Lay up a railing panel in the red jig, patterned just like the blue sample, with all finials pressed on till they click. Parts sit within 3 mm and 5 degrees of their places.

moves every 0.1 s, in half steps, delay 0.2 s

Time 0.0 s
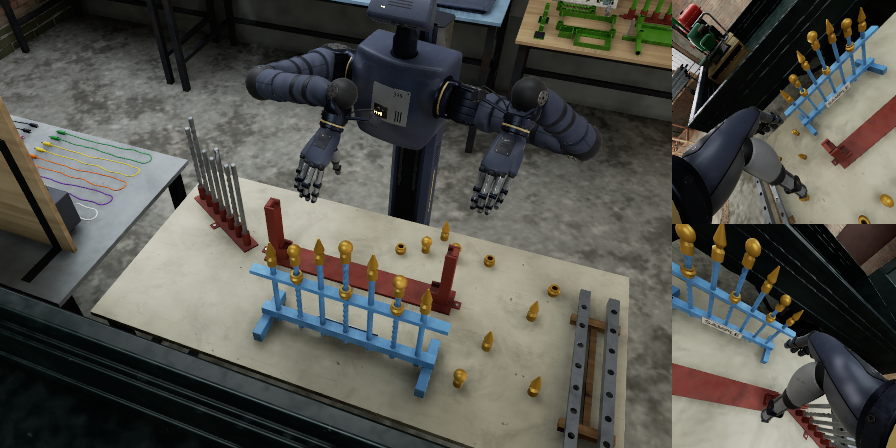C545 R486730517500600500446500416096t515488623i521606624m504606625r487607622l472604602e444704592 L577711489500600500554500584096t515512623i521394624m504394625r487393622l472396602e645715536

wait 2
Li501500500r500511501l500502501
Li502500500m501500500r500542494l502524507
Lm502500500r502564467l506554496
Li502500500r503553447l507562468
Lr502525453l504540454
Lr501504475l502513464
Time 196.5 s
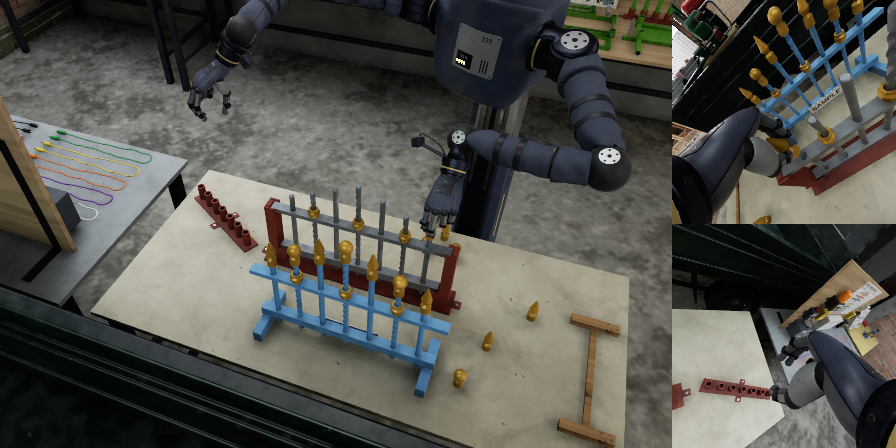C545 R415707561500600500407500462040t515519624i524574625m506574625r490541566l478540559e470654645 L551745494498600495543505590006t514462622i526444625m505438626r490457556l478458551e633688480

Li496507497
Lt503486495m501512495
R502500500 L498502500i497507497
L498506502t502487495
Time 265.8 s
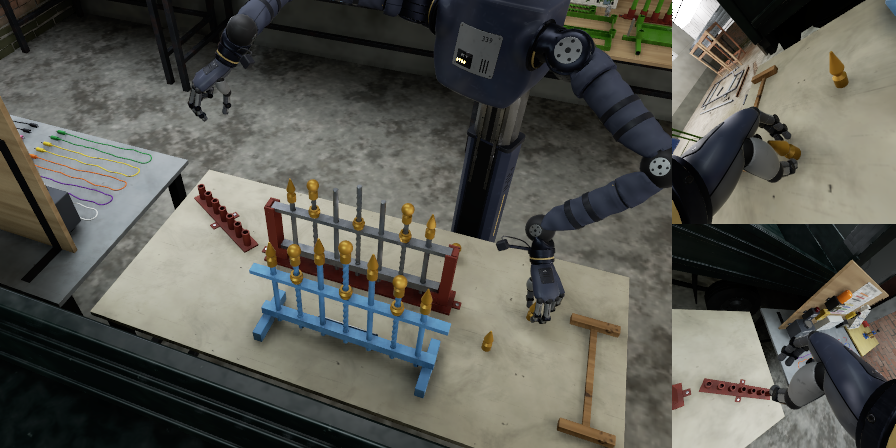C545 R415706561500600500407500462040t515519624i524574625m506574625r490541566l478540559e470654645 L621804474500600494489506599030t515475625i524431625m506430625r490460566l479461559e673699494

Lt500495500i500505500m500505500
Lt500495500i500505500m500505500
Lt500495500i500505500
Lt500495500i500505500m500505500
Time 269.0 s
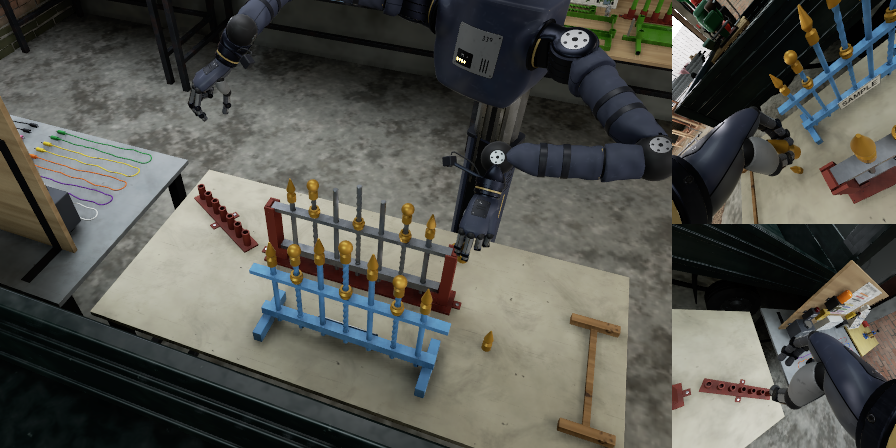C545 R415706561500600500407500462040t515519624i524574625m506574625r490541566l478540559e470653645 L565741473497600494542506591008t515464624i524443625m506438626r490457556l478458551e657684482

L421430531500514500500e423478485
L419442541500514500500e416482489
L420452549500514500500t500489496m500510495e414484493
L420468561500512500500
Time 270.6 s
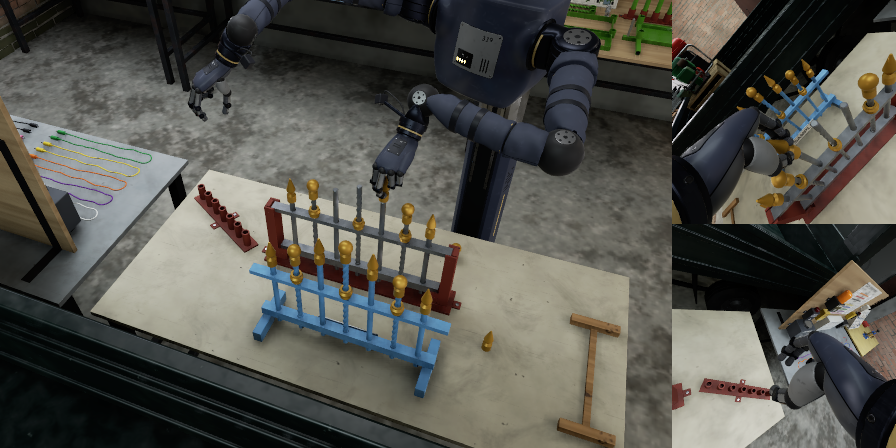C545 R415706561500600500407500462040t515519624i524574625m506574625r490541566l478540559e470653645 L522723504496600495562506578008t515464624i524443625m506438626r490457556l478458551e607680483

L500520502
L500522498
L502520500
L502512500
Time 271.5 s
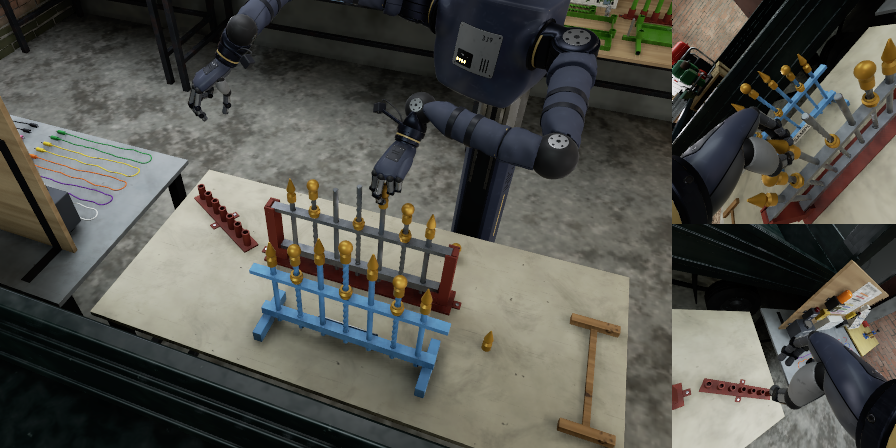C545 R415706561500600500407500462040t515519624i524574625m506574625r490541566l478540559e470653645 L522729505498600491562508578008t515464624i524443625m506438625r490457556l478458551e606683484

L502526500i498512496m499518491
L502532498
L502536498t504474488i497512495m500515494l500499499
hold
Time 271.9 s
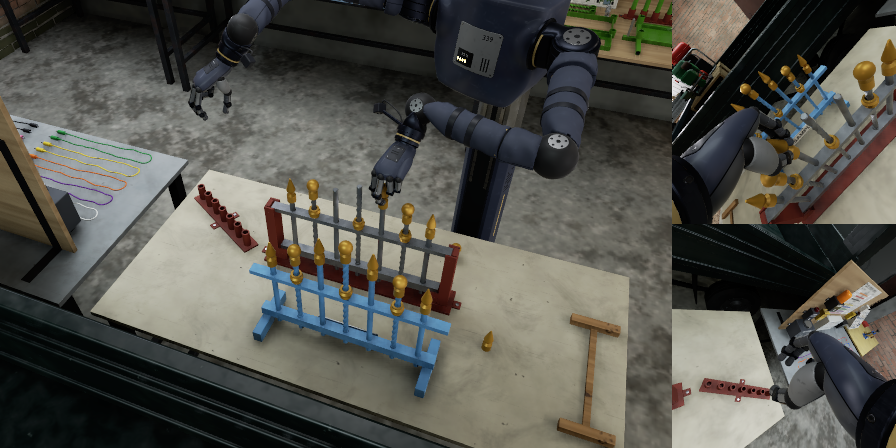C545 R415706561500600500407500462040t515519624i524574625m506574625r490541566l478540559e470653645 L521730506496599491562510578007t514462623i524444625m505437625r490457556l478459551e606684484

hold
Lt505478490i497511495m501515493l501500500
hold
hold
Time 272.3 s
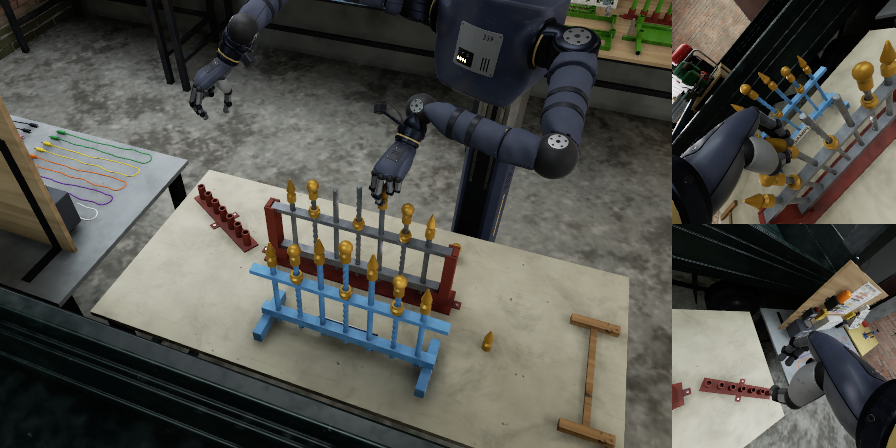C545 R416706562500600500407500462040t515519624i524574625m506574625r490541566l478540559e470653645 L521730506495599490562511578006t513460623i524443625m505436626r490457556l478458551e606685484

L502522496t504481492i497510496m500515494
L502508496t503487495i498507497m501512495e500492498
L502498498t503492498i498505499m501510497r500500501l501501501
L502490498t503494499i499504499m501509497r500501502l501501502
L500490500t503492498
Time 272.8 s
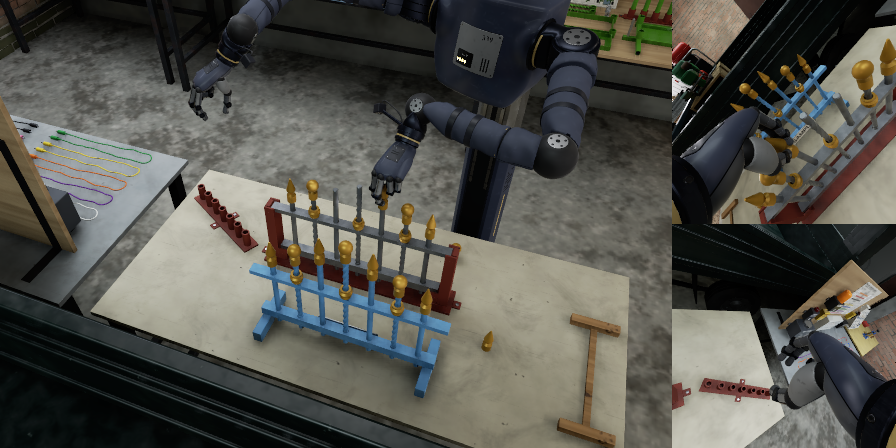C545 R415706561500600500407500462040t515519624i524574625m506574625r490541566l478540559e470654645 L521730506497600491562509578006t513460622i524443625m505435626r490457556l478458551e606684484

Lt502489496r500501502
Lt501487495i499504498r500500501
Lt501486495i499505498
Lt501485494m500508496r500499499
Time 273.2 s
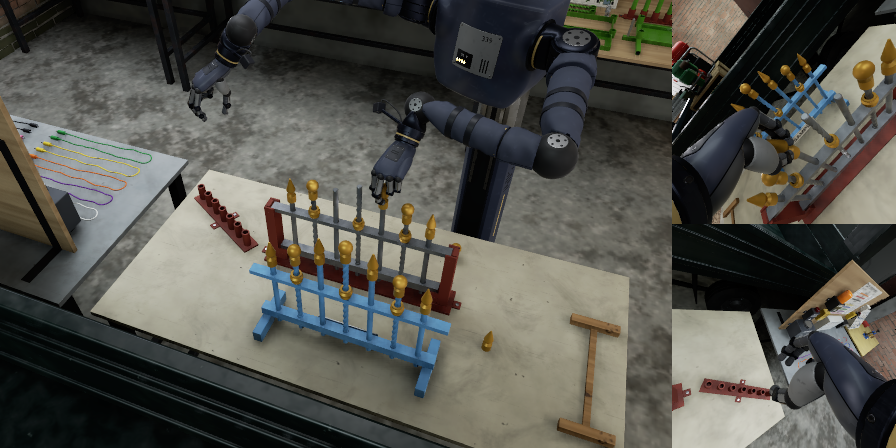C545 R415706561500600500407500462040t515519624i524574625m506574625r490541566l478540559e470654645 L521729506498600492562508578007t515462624i524443625m506437626r490458558l479459553e605683484

Lt501484494i499506498m500509496l500500499
L502500502t501483493i498507498m500510496r500499498
L502504502t501487495i499505498m500508497r500500499
Lt500496498i500502499m500503499
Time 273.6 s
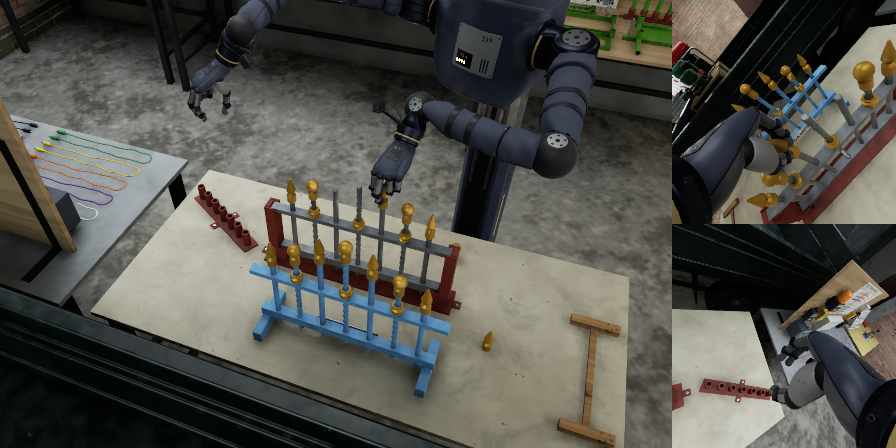C545 R415706561500600500407500462040t515519624i524574625m506574625r490541566l478540559e470653645 L521729506498600491562508578007t515462624i524443625m506436626r490457558l478459552e605683484

Lt501501500i500499500m500499500r500500501l500500501
Lt500502500i500497500m500498500r500500501
Lt500503500i500496500m500496500
Lt500505500i500495500m500495500
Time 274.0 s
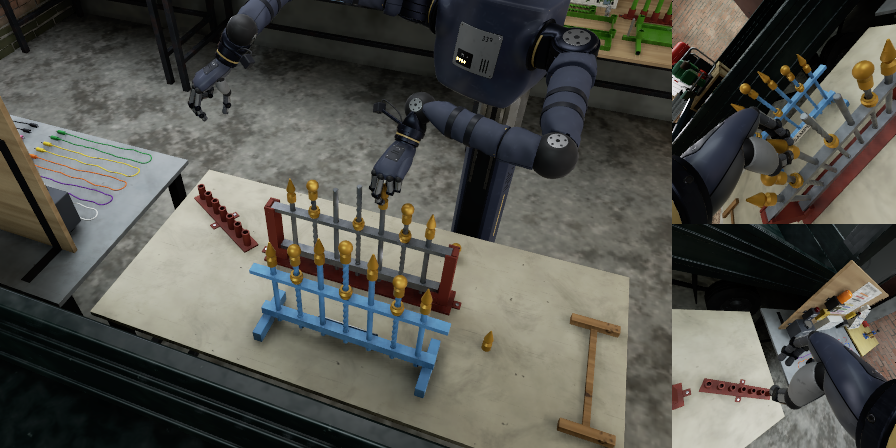C545 R415706561500600500407500462040t515519624i524574625m506574625r490541566l478540559e470653645 L521730506497600491562509578009t514463623i524443625m507436626r490457557l478459552e605683484

Lt500512500i500489500m500492499r500500502l500500502
Lt501511501m500496500
L500500502t501509501m500498500r500503504l501502504
Li500497501m500501500r500502504
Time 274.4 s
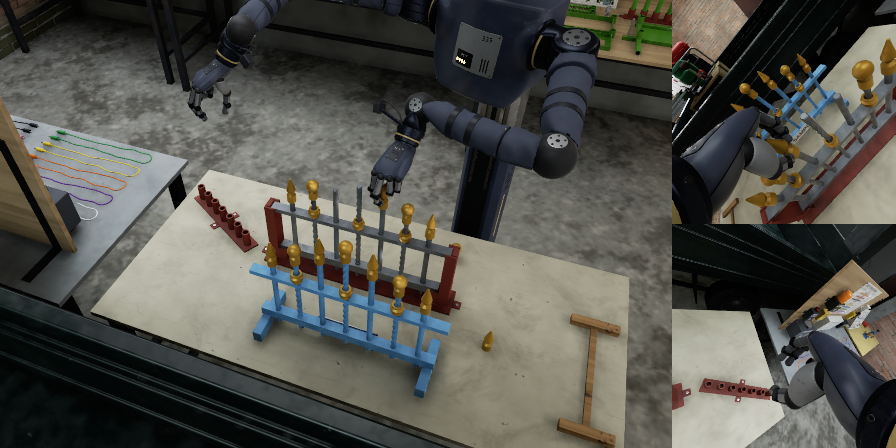C545 R415706561500600500407500462040t515519624i524574625m506574625r490541566l478540559e470654645 L521730506498600491562508578024t514471624i524434625m507429626r490457559l478459554e605683484

Lt500502500r500500503l500500503
Lr500499503l500500502
Lr500500502
hold
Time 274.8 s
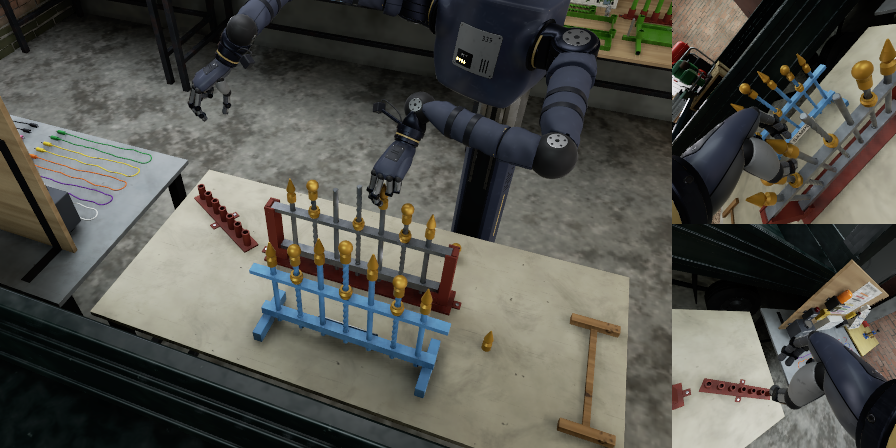C545 R415706561500600500407500462040t515519624i524574625m506574625r490541566l478540559e470654645 L521730506498600491562508578033t515477624i524429626m507429626r490459563l478460557e605683484

Lr500501501l501500501
L500496500r500501501
L500472500
L500446500r500500501
L502432500
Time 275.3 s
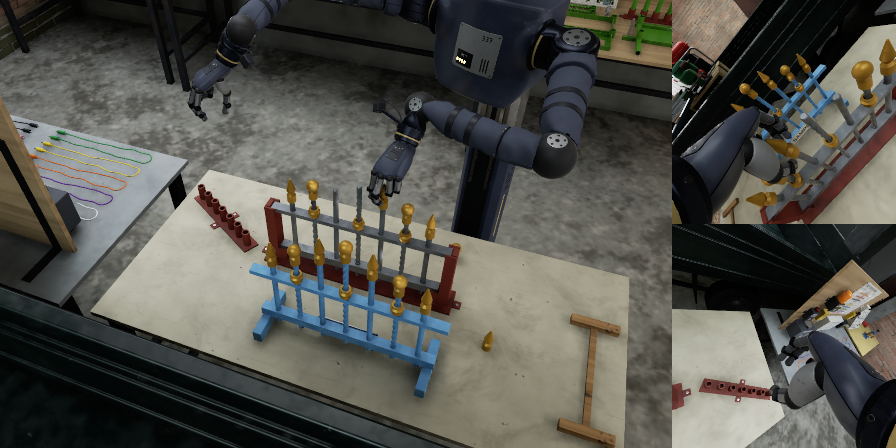C545 R415706561500600500407500462040t515519624i524574625m506574625r490541566l478540559e470654645 L521727506498600492562508578033t515477624i524429626m507429626r490460566l479461559e605682484

L502432498t500502500i500498499m500499499e498460496
L510448486
L521468469i500499500m500499500
L540494443
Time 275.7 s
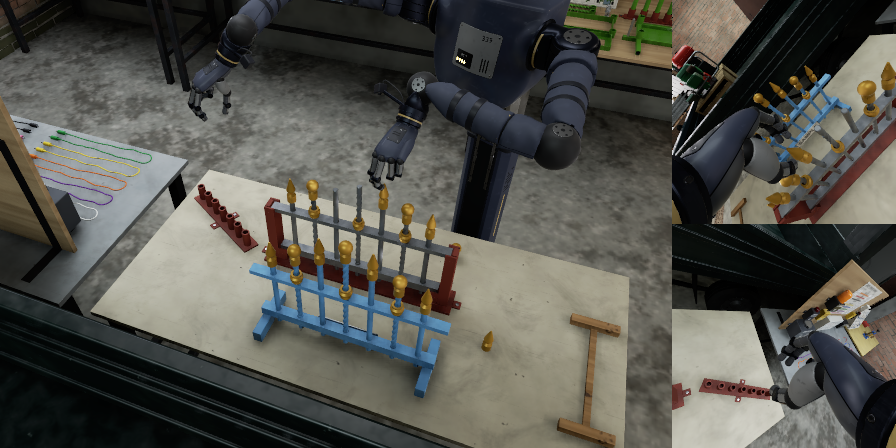C545 R415706561500600500407500462040t515519624i524574625m506574625r490541566l478540559e470654645 L522715506497600491562508578034t515478624i524429625m507429625r490460566l479461559e605677483

L555514420502500500500
L565534414
L567544418e604514488
L566556428e596518497
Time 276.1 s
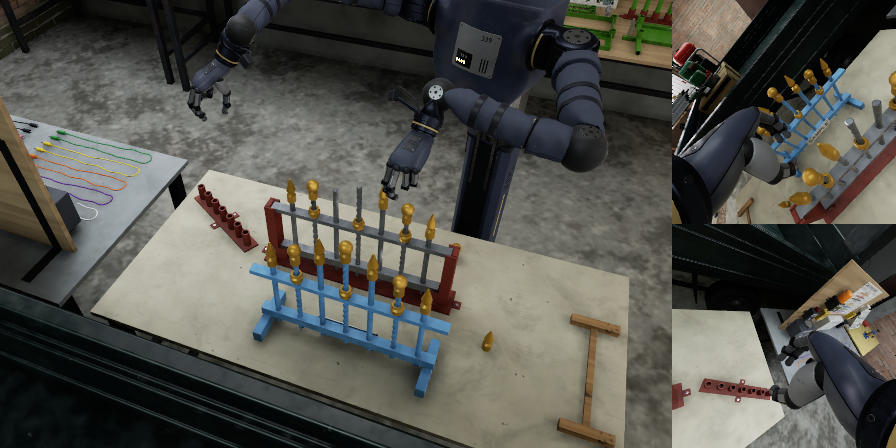C545 R415706561500600500407500462040t515519624i524574625m506574625r490541566l478540559e470654645 L530715492498600492562507578036t515479624i524428626m507428625r490460566l479461559e617675480

L564564436502500502500e594518503
L562572440
L562576442
L562580448
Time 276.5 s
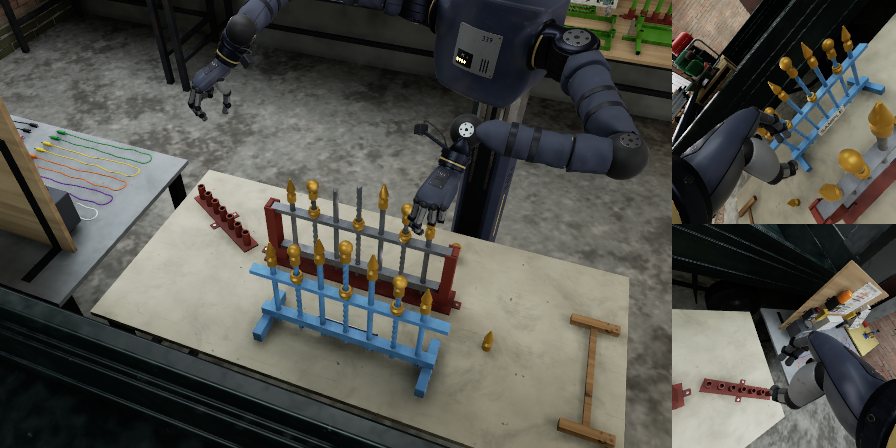C545 R415706561500600500407500462040t515519624i524574625m506574625r490541566l478540559e470653645 L544728477497600493562507578036t515479624i524428626m507428625r490460566l479461559e638679478

L562582452
L562584454502500500500
L563584458
L565584462
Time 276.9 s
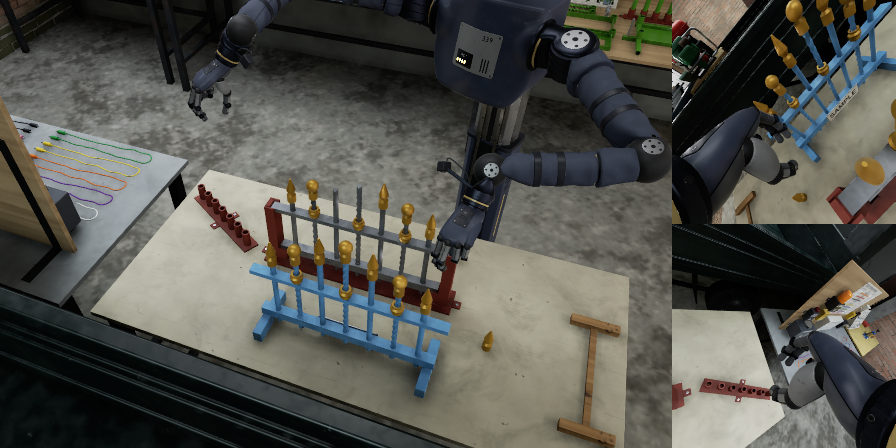C545 R415706561500600500407500462040t515519624i524574625m506574625r490541566l478540559e470654645 L559747464497600494562506578036t515479624i524428626m507428625r490460566l479461559e656685482

L565586466e541508517
L567588470500500502500e535510517
L567586472e529512515
L565588476
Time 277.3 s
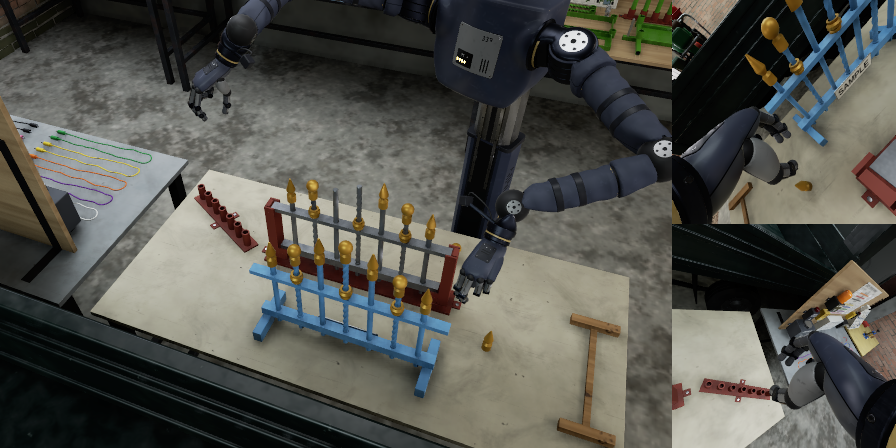C545 R415706561500600500407500462040t515519624i524574625m506574625r490541566l478540559e470653645 L571763457497600494562506578036t515479624i524428626m507428625r490460566l479461559e663687485

L561586478502500500500
L547574482
L530556489
L514532496
